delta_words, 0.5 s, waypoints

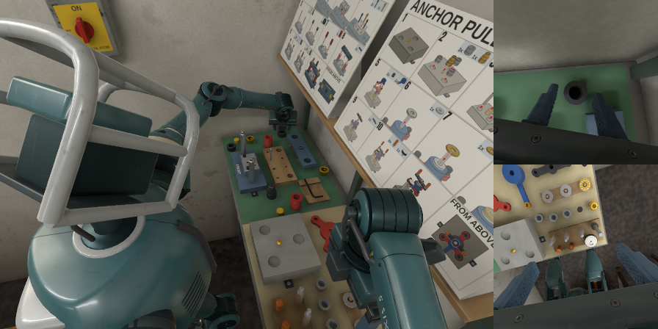R 152 483 198, 0 100 0, 16 0 -99, 110. L 130 735 999, 5 87 49, 99 0 -11, 49. Base. Camera 1605, -2 69 72, 100 3 0

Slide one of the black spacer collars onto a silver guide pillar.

R right 0 L right 3 down 7 away 7 ccw 3 B500500500
